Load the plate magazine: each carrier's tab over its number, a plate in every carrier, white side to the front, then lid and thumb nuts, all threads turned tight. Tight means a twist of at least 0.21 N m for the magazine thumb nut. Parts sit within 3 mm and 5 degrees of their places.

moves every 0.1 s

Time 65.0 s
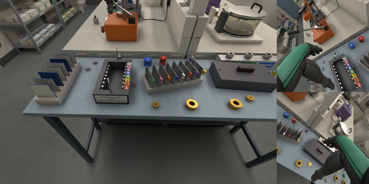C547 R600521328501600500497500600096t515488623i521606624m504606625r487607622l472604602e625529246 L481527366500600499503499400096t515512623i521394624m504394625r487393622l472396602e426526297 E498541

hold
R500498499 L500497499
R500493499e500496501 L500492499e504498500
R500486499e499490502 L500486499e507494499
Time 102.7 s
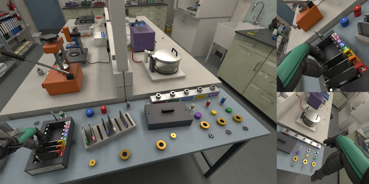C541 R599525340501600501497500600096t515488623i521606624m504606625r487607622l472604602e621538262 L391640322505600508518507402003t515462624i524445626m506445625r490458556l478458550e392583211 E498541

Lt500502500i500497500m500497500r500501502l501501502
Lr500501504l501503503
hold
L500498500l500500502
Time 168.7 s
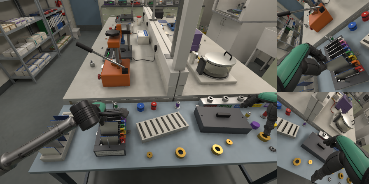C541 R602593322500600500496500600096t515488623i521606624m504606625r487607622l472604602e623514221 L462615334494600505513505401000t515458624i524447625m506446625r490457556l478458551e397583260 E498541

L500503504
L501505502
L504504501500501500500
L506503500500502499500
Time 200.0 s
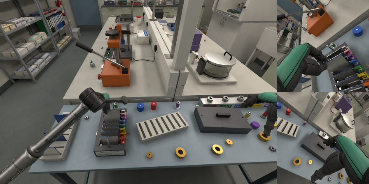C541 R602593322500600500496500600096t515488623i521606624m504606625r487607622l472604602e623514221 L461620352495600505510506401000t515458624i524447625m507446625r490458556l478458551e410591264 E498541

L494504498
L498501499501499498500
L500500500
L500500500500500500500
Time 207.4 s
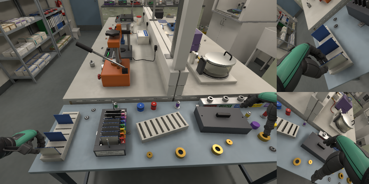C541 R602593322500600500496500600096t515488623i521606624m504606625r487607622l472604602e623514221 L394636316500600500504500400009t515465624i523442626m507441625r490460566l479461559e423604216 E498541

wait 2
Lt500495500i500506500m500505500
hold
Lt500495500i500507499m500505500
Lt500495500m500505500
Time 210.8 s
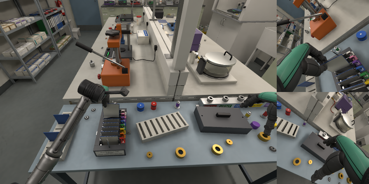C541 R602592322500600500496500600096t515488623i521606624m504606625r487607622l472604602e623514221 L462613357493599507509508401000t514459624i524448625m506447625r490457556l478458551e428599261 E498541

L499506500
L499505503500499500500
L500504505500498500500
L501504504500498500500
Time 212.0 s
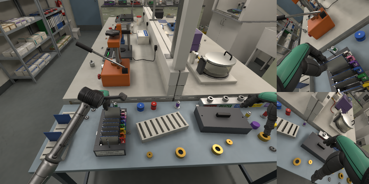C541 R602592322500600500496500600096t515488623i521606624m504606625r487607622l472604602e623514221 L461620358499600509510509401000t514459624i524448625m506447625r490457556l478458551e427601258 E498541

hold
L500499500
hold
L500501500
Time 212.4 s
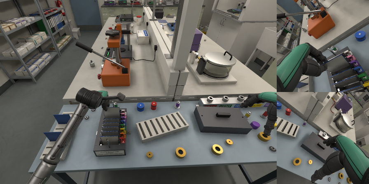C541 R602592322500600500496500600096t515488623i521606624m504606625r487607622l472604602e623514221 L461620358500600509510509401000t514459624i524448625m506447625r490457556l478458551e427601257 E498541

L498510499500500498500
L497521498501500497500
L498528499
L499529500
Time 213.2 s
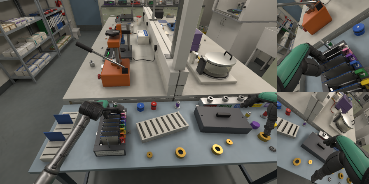C541 R602592322500600500496500600096t515488623i521606624m504606625r487607622l472604602e623514221 L460635358503599510511509401000t514459624i524448625m506447625r490457556l478458551e427603252 E498541

L500500499i497510495m500509495
hold
hold
hold
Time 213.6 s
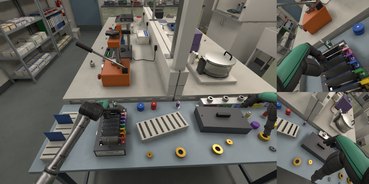C541 R602592322500600500496500600096t515488623i521606624m504606625r487607622l472604602e623514221 L460635358503599510511509401000t514459624i522448625m508447625r490457556l478458551e427603252 E498541

hold
Ri501500500r500492501l500499501
Ri502500500m501500500r500462496l502480507
Ri502500500m502500500r502437471l505448498
Rm502500500r502447450l507438471
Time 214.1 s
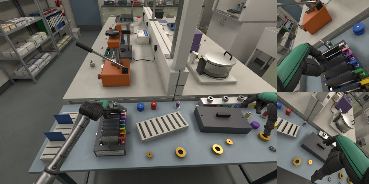C541 R602592322500600500496500600096t515488623i523606624m505606625r488553606l475566607e623514221 L460635358503599510511509401000t514459624i522448625m508447625r490457556l478458551e427603252 E498541

Rr502474451l505459452
Rr501495473l502486464 Li499510497
Rl500499485
Rl501500498
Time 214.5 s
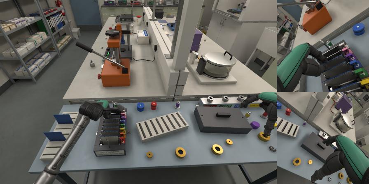C541 R602592322500600500496500600096t515488623i523606624m506606625r490540568l478538564e623514221 L460635358503599510511509401000t515459624i524449626m508447625r490457556l478458551e427603252 E498541

R498500501500496500500t500505501i501491501m500494500r500500498l501501496 Lt501491497i498505498m499504498
R495500502500488500500t500511501i501486501m500489500 L500500501t499500500i499500500m499500500
R491501503500479500500t500511501i500486500m500488500l500501497 L500498501t500501500i500499500m500499500
R489501504500472501500t500512500i500489500m500488500 L500495501t500501500i500497500m500498500
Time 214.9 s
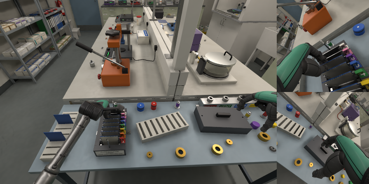C541 R600593323500600500476500597079t515499624i524590625m506595625r490540566l479539560e623515222 L460634358503599510511509401000t514462624i524447626m507446625r490457556l478458551e427603252 E498541

R487501505500468501500t500512500i500488500m500488500 L500486500t500501499i500496500m501498499
R487500505501467500500t500513500i500487500m500488500 L500472500t500502499i499497499m501497499
R487501505501467500500t500513500i500488500m500488500 L498456498t500503500i499497500
R488501505500467500500t500511500i500488500m500488500 L494443496i500497500m499498501r500500503l501502502
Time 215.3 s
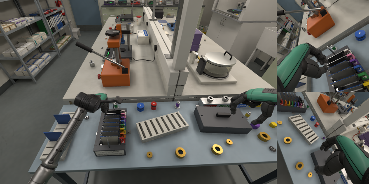C541 R595594325500600500435500576048t515514624i524575625m506580625r490540566l479539560e626524228 L460621358503599510511510401006t514464624i523443625m508443624r490457556l478458551e426602255 E498541

R487501505500467500500t500510500i500488500m500488500 L481447487499501500500m499498501r500501504l500501503
R487501505501468500500t500509500i500488500m500488500 L461463476498501500500m499499501r500502507l501502505e472494492
R487501504501468500500t500510500i500489500m500488500 L446478468497502501500m499499500l500501504
R487500504500468500500t500510500i500495500m500489500 L440483465497502501500r500500504
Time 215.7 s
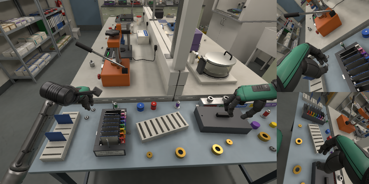C541 R589594327500600500407500538022t515526624i524561626m506564626r490540566l479539560e626532238 L443606348502600508509508401008t514465624i523442626m507441625r490459563l478460556e416599252 E498541

R488500504500468500500t500511500i500496500m500495500 L439485464497502501500r500500502l500500502
R488502505500468500500t500502499i500497499m500498499 L440486464497502501500r500500502
R489502506500468500500t501510497i499493498m500494498r500501498l500500498 L441485464497502501500r500500502l501500502
R488502505500468499500t500502500i499500500m500498500r500501500l501500500 L440485464497502501500r500500502
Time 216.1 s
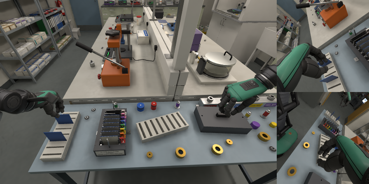C541 R584595329499600500400499492007t516535623i523556624m506558624r490540565l479539559e624542253 L418600333502600505506505400009t514465624i523442626m506441625r490459565l478460559e403596238 E498541

R489501504500471499500t500507498i499498499m500497499r500501500l500500499 L440486465496502501500
R491500504500477500500t501513496i499495498m500495497r500500498l500500498e489508525 L440486465496502502500e489491474
R494500502500485500500t500498501i501501501m500501501r500500501l500500501 L445487468497502501500e493493480
R498500501500493500500t500501500i500500501m500499500r500499500l501500500 L455489473498501501500
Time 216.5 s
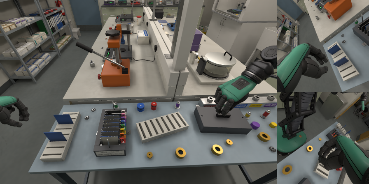C541 R581596331500600500407500463000t516540622i523555625m506556624r490540565l479539559e620547263 L394594319501600501503501400009t514465624i523442626m506441625r490459566l479460559e398593226 E498541

Rt499492503i501505501m500504502r500500502l500500502 L471493482
L487496492499500501500
R500500500
hold
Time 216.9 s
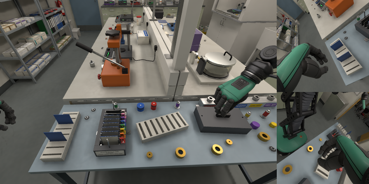C541 R581596331499600500407500462009t515535624i524559625m506558625r490540566l478539560e619547264 L389593316500600500503500400009t514465624i523442626m506441625r490459566l479460559e397592224 E498541

hold
hold
hold
R499499498
L500500500
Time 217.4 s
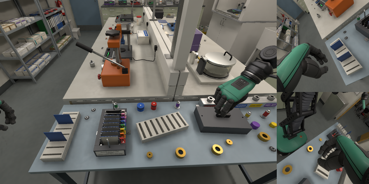C541 R581596330500600500407500463009t515535624i524559625m506559625r490540566l478539560e619547263 L389593316500600500503500400009t514465624i523442626m506441625r490459566l479460559e397591224 E498541

hold
R500500500
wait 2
B500501504
B500503512
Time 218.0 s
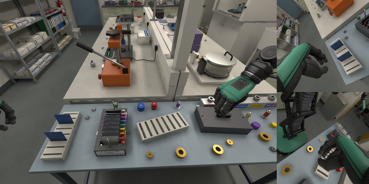C541 R581596330499600500407499463009t515535624i524559625m506559625r490540566l478539560e619547263 L389593316500600500503500400009t514465624i523441626m506441625r490459566l479460559e397591225 E498541

B500505521
B500506529
B500508537
B500510545
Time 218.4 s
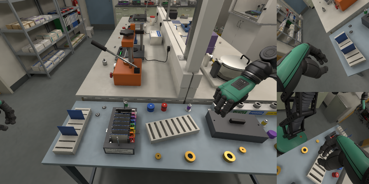C541 R581596330499600500407499463009t515535624i524559625m506559625r490540566l478539560e620547261 L389593316500600500503500400009t514465624i523442626m506441625r490459566l479460559e397591226 E498541

B500511552
B500512559
B500514565
B500515571
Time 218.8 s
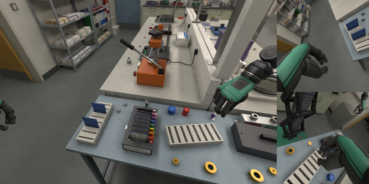C541 R581596330499600500407499463009t515535624i524559625m506559625r490540566l478539560e621547260 L389593316500600500503500400009t514465624i523441626m506441625r490459566l479460559e397591227 E498541

B500516575
B500517579
B500518582
B499518584
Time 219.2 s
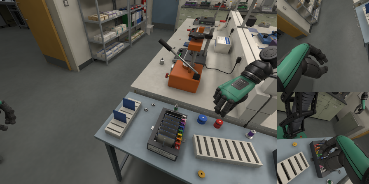C541 R581596330499600500407499463009t515535624i524559625m506559625r490540566l478539560e621547259 L389593316500600500503500400009t514465624i523442626m506441625r490459566l479460559e398591227 E498541

B499518585
B499518585
B500518585
B500518584
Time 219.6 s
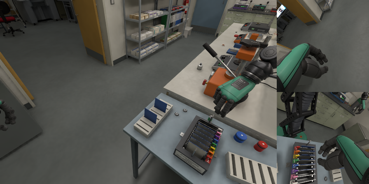C541 R581596330500600500407500463009t515535624i524559625m506559625r490540566l478539560e621547259 L389593316500600500503500400009t514465624i523442626m506441625r490459566l479460559e398591227 E498541

B500518581
B499517577
B500516573
B500515569
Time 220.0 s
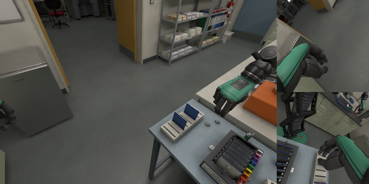C541 R581595330500600500407500463009t515535624i524559625m506559625r490540566l478539560e621547260 L389593316500600500503500400009t514465624i523442626m506441625r490459566l479460559e398592227 E498541

B500513563
B499512556
B500510549
B500509542
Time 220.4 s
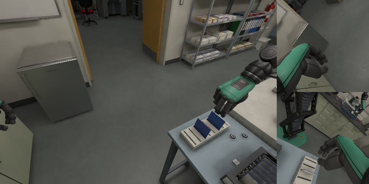C541 R581595330500600500407500463009t515535624i524559625m506559625r490540566l478539560e620547261 L389593316500600500503500400009t514465624i523442626m506441625r490459566l479460559e398592226 E498541

B500507534
B500506526
B501504517
B501502508
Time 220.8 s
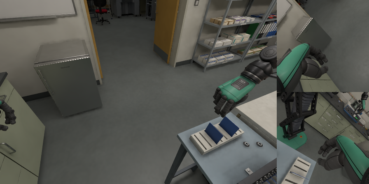C541 R581595330500600500407500463009t515535624i524559625m506559625r490540566l478539560e620547263 L389593316500600500503500400009t514465624i523442626m506441625r490459566l479460559e398592224 E498541

hold
hold
hold
hold
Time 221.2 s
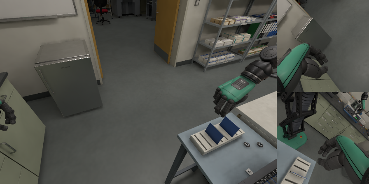C541 R581596330499600500407499463009t515535624i524559625m506559625r490540566l478539560e619547263 L389593316500600500503500400009t514465624i523442626m506441625r490459566l479460559e397591224 E498541

hold
hold
hold
hold
hold
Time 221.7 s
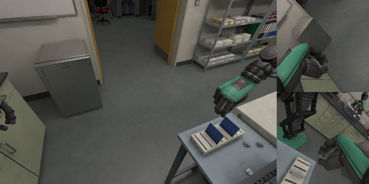C541 R581596330500600500407500463009t515535624i524559625m506559625r490540566l478539560e619547263 L389593316500600500503500400009t514465624i523442626m506441625r490459566l479460559e397591224 E498541

E488506
E462519
E431535
E410546
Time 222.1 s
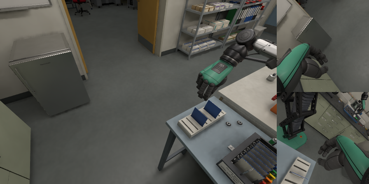C546 R562594344500600500415500447009t515535624i524559625m506559625r490540566l478539560e612545284 L376591298500600500520500402009t514465624i523442626m506441625r490459566l479460559e399590208 E488546

E409546
E431535
hold
hold
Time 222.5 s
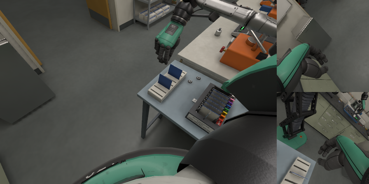C554 R528591359500600500433500426009t515535624i524559625m506559625r490540566l478539560e592542316 L362589263500600500547500411009t514465624i523442626m506441625r490459566l479460559e410587183 E472554

hold
hold
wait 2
R500502501
R501511507
